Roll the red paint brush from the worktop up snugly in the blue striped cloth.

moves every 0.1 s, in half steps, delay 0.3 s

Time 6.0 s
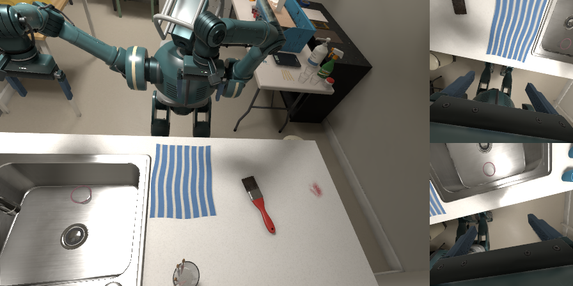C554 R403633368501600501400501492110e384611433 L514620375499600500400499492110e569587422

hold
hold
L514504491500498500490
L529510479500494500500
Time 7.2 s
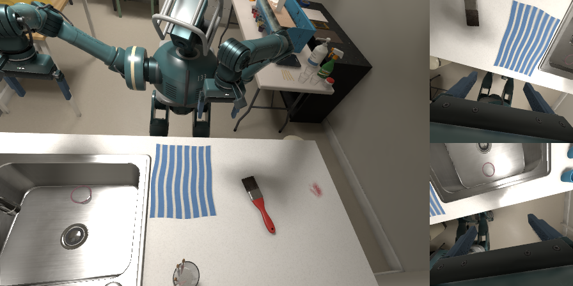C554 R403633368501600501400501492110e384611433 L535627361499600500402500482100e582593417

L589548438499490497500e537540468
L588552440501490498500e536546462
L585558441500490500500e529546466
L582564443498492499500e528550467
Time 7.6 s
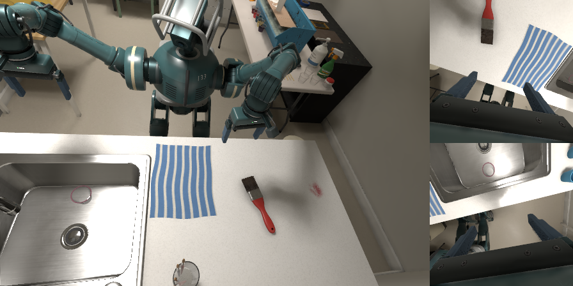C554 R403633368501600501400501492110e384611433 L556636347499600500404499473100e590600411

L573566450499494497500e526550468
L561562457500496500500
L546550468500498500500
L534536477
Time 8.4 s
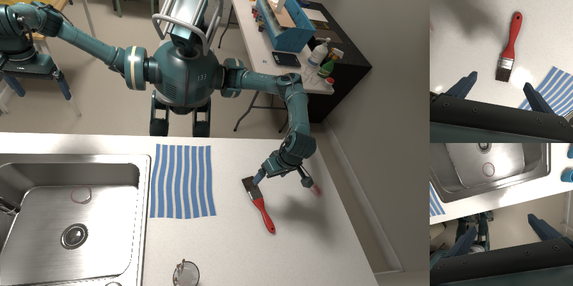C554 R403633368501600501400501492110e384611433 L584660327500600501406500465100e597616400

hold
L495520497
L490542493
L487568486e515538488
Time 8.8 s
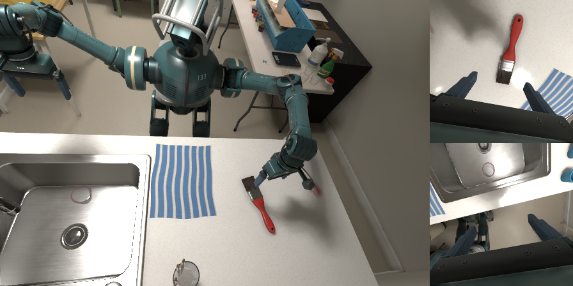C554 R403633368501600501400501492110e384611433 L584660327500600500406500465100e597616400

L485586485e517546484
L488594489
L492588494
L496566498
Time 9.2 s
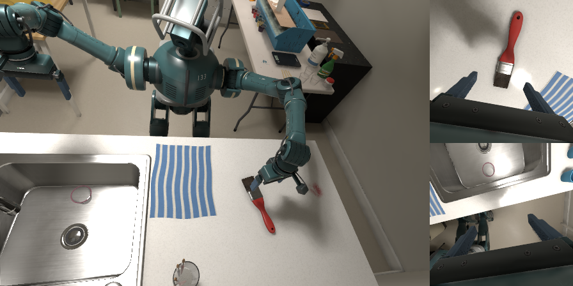C554 R403633368501600501400501492110e384611433 L582671325500600500406500465100e600623397

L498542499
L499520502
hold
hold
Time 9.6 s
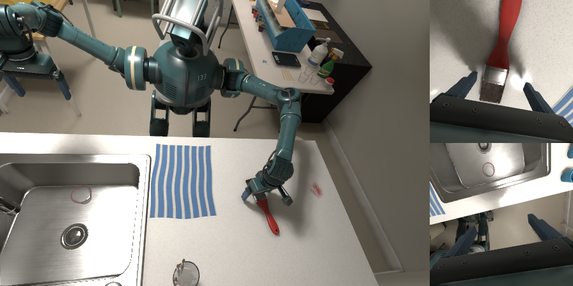C554 R403633368501600501400501492110e384611433 L580687324500600501406500465100e602629396

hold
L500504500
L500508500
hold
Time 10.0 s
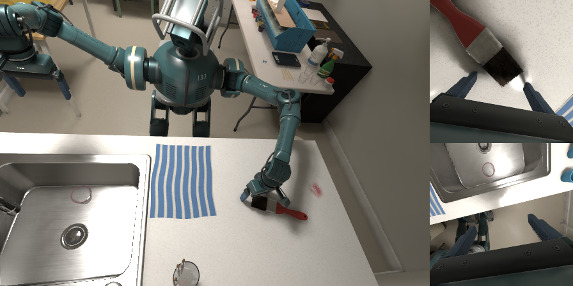C554 R403633368501600501400501492110e384611433 L580689324500600500406500465100e602629396

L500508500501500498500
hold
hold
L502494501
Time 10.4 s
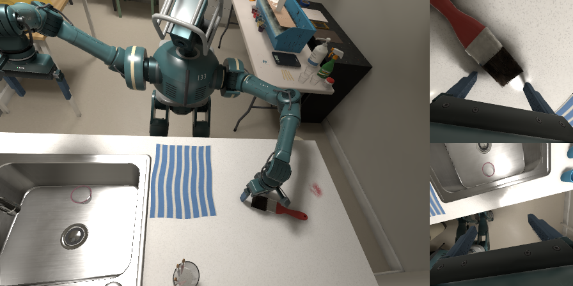C554 R403633368501600501400501492110e384611433 L580689324499600499406499465100e602629396

L503478499501496498500
L508460493501482498500
L518456487501462498500
L533472479500442500500
L544488471498426499500
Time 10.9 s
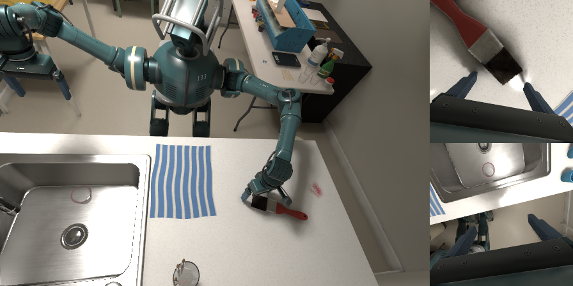C554 R403633368501600501400501492110e384611433 L581685324500600500409500459100e601628396

L551498468498420499500
L551506468500422500500
L540522476501436498500
L524536483499452497500
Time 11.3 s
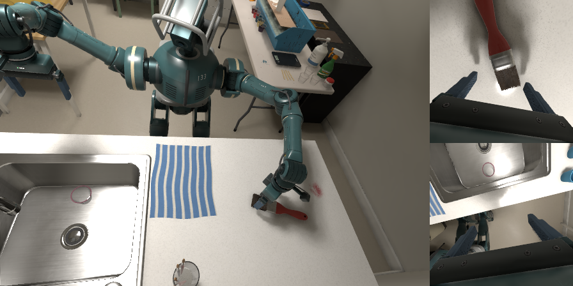C554 R403633368501600501400501492110e384611433 L591681317500600500447500415100e597629393

L511536492498474499500
L504528497
L500514500
hold
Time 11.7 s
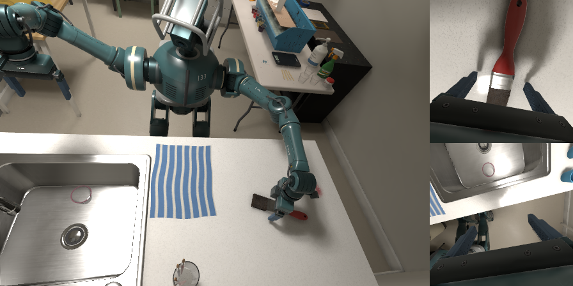C554 R403633368501600501400501492110e384611433 L596687314500600500475500403100e595635389

hold
hold
L501500498500500500484
hold
hold
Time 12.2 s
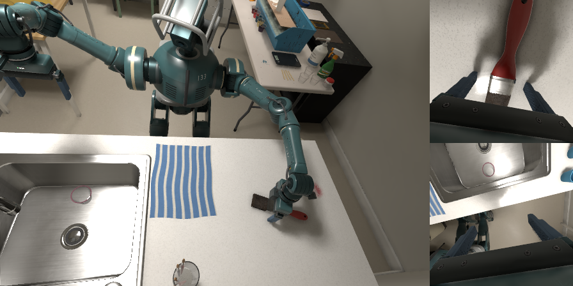C554 R403633368501600501400501492110e384611433 L596689314500600500475500403100e595635389

hold
L498500499500500500460
L498500499500500500460
L500500500500500500460
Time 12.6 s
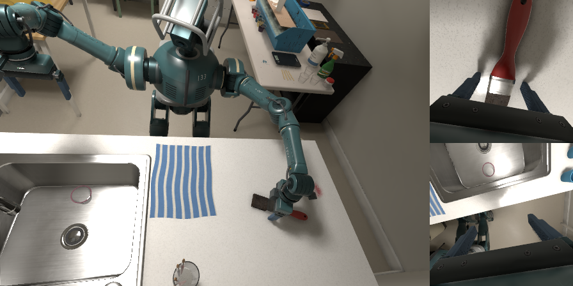C554 R403633368501600501400501492110e384611433 L596689314500600500475500403084e595635389

L500500500500500500460
L500500500500500500460
L500500500500500500460
L500500500500500500490
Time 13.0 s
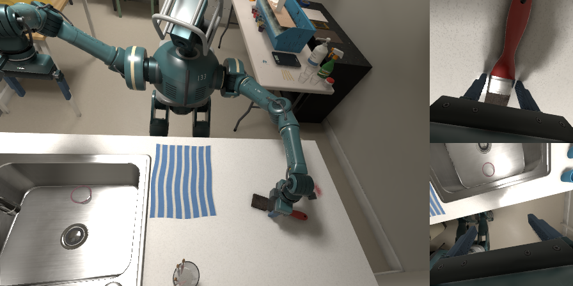C554 R403633368501600501400501492110e384611433 L596689314500600500475500403051e595635389

L500500500500500500490
L500500500500500500490
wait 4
L496482503
L491462504
L481436506
L471420508
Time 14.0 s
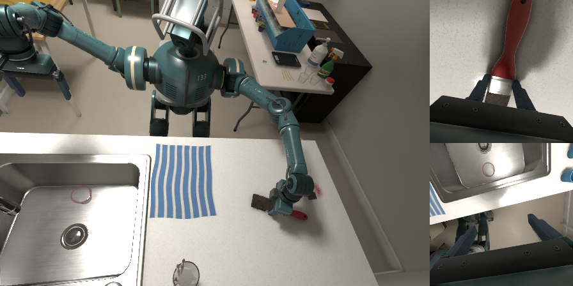C554 R403633368501600501400501492110e384611433 L596689314500600500475500403050e595635389

L445420519500498500500
L418434527500494500500
L398460535500494500500
L387484538500494500500
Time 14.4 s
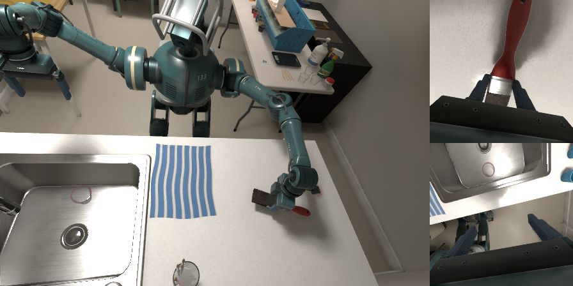C554 R403633368501600501400501492110e384611433 L591674315500600500475500403050e592627391

L385496539500492500500
L385500539500490500500e476470508
L385502539500490500500e467472503
L385502539499490502500e462478498
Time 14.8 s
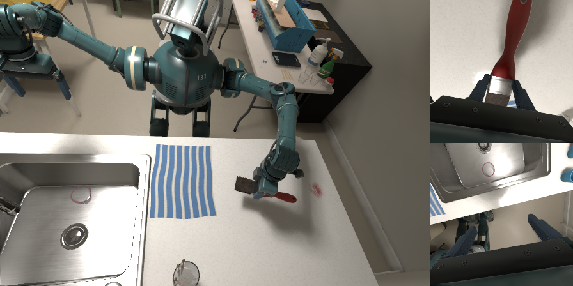C554 R403633368501600501400501492110e384611433 L568667323500600500480500402050e591619394

L385502539499490502500e454480496
L387502538500490500500e448482495
L385502539502490501500e441484492
L385502539502490501500e436486493
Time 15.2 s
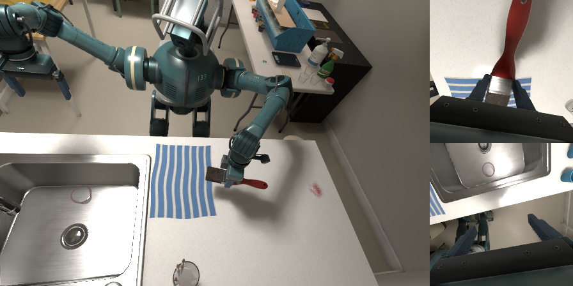C554 R403633368501600501400501492110e384611433 L539667333500600500488500401050e582614395

L393502536500492500500
L404500533499494502500
L423500525499496502500
L448500518
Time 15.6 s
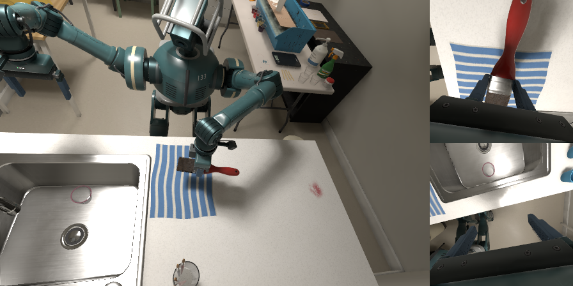C554 R403633368501600501400501492110e384611433 L514668342501600501495501400050e569611393

L473500508500498500500
hold
L500500500
hold
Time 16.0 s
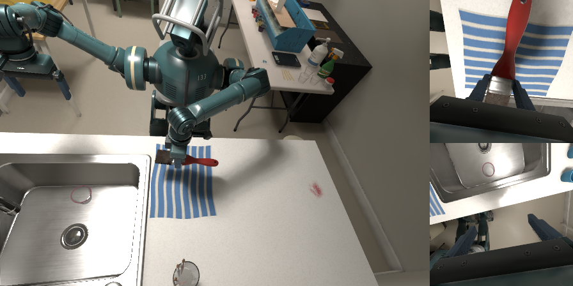C554 R403633368501600501400501492110e384611433 L502668346500600500497500400050e561610393

L500502500
L497514496
L494528495
L492546494
L490560493500502500500e490518488
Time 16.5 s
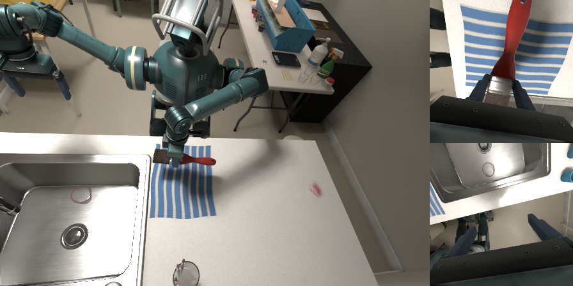C554 R403633368501600501400501492110e384611433 L502668346500600500498500400050e560611392

L492564494
L495558497
L498544499
L500528500500500500522
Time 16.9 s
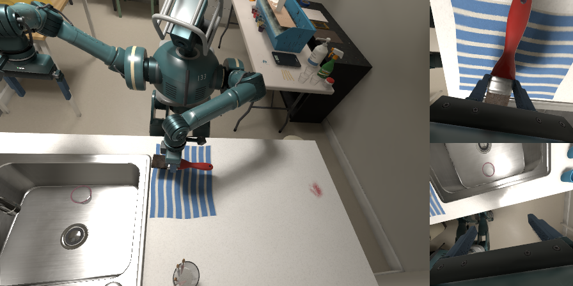C554 R403633368501600501400501492110e384611433 L500679344500600501497501400050e558615389

L502514501
L500504500
hold
hold
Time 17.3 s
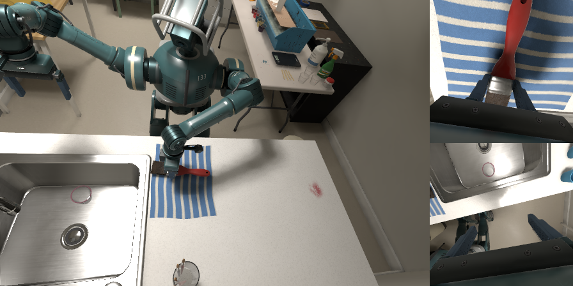C554 R403633368501600501400501492110e384611433 L499688344500600501497501400056e559618388

L500500500
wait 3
R501502503501500498500
R503504506501502494500
R508506511503504490500e495504509
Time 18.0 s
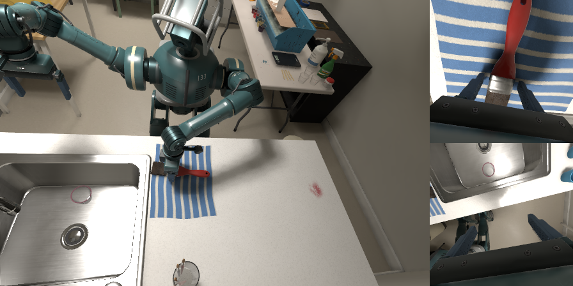C554 R403633368501600501400501492110e384611433 L499688344500600501497501400072e558618388

R512508515505506487500e496504512
R518510518508508481500e493508514
R520512522508510477500e489512517
R522512527509510473500e487514520
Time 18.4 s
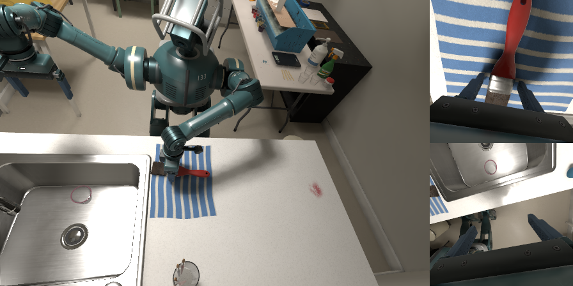C554 R404635370507600503400508494110e383612434 L499688344500600501497501400072e558618388

R526512532511512470500e486516522
R532510533516514465500e486520522
R538506536519514460500e486522522
R540500539521514457500e483526523
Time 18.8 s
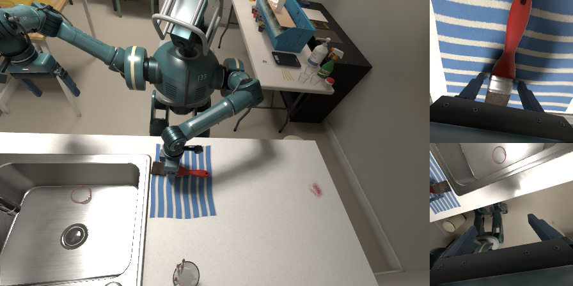C554 R409637376527596509404527504110e381615439 L499688344500600501497501400072e558618388

R544492541524512454500e482530522
R546486542529512450500e483532520
R546478542534510448500e483536520
R543466543538508445500e483540516
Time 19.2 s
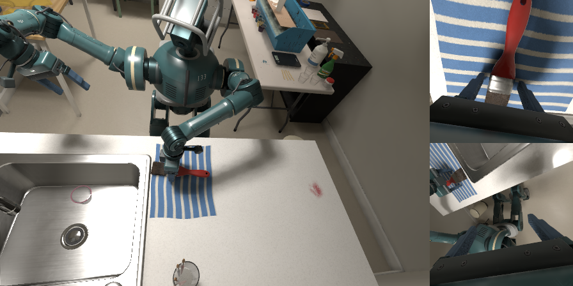C554 R418637385558580518418554520110e377621444 L499688344500600501497501400072e558618388

R536458539545506444500e482546513
R525460534549506449500e482552509
R514480521546504463500e481558501
R511508506541504486500e482564491
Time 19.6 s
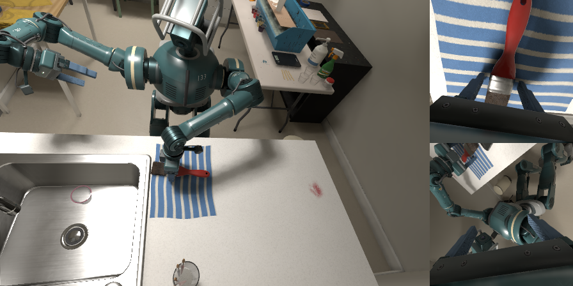C554 R428630394585542532447572544110e373630448 L499688344500600501497501400072e558618388

R513534493536506505500e486562479
R519548485532506517500e489560474
R526552480529506522500e492556464
R534550477527506526500e496548453
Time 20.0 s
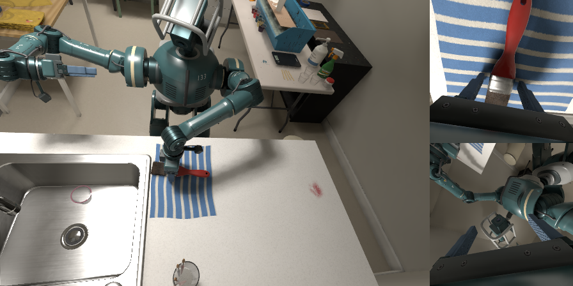C554 R431631396591519537459560568110e369643446 L499688344500600501497501400072e558618388

R543544478526504527500
R550540479524504528500
R556538480520506531500e508520441 Le500500500
R558534481518506534500e511508440
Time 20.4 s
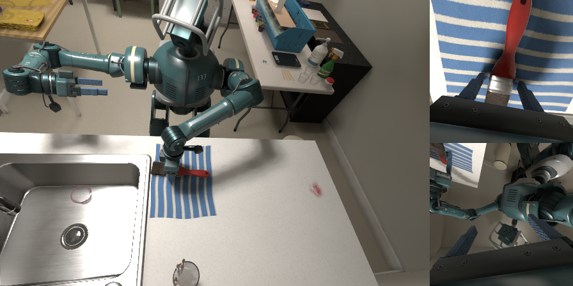C554 R439642391588528539453536580110e369654436 L499688344500600501497501400072e558618388

R564530482516508538500e516496434 Le500498500
R563528483512508538500e518488440 Le499500502
R557524487506510537500e522480446
R554522488503512538500e523472447
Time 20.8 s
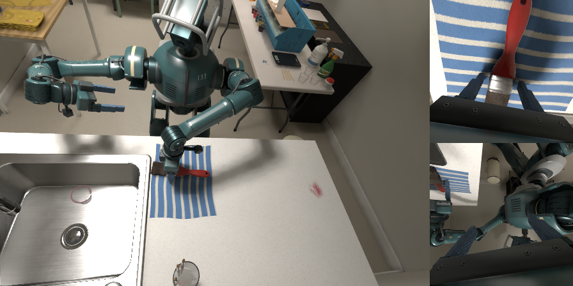C554 R452649387580544541450511586110e372657423 L499688344500600501497501400072e558618388

R551520488501514537500e522470453
R547518488498516533500e524464458
R542518488495518531500e526460464
R535514489493518530500e524456472
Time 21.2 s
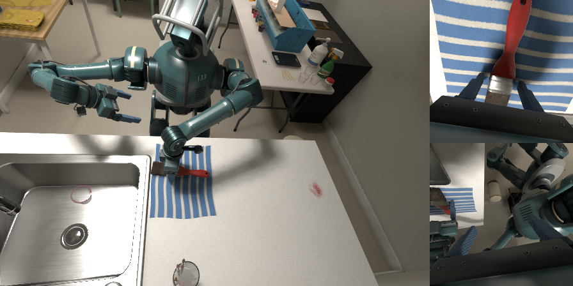C554 R464654384567564537456495590110e377651411 L499688344500600500497500400072e558618388

R531514489491518529500e525456475
R526512489491518527500e522458480
R522510489491518522500e521458486
R517508489490516519500e517460493
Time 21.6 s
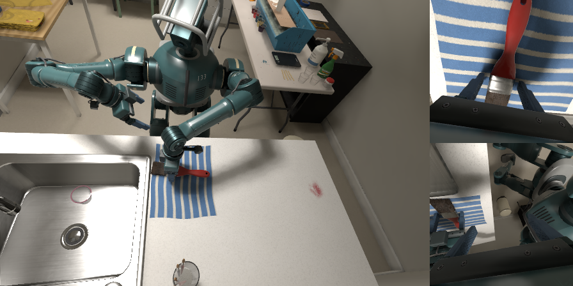C554 R473658382552582523472491596110e382642404 L499688344500600501497501400072e558618388

R515506490489516517500e519464494
R510506489490514515500e516470495
R507504490492512511500e513474498
R505502494493510510500e512476499
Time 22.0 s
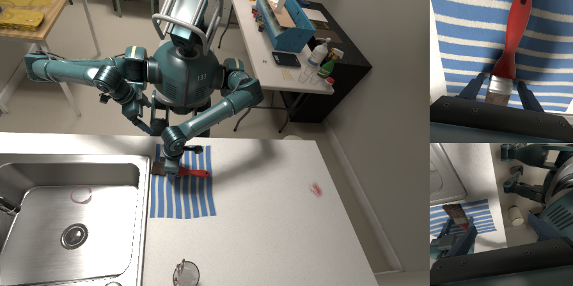C554 R477660379542590510485495599110e386633401 L499688344500600501497501400072e558618388

R505502496494506508500e509482500
R503502495495504504500
hold
R500500500500502500500
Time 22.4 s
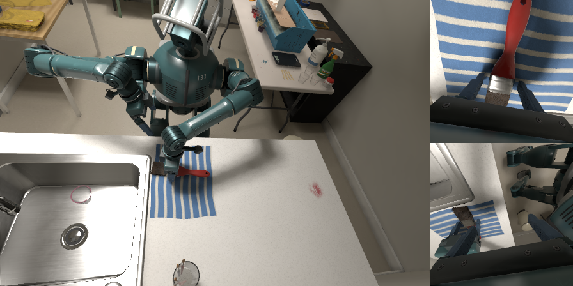C554 R478661378536593503492500600110e389628401 L500688344500600501497501400072e558618388

hold
hold
R500502500500500500460 L500498500
R504508497500500500460 L500484500
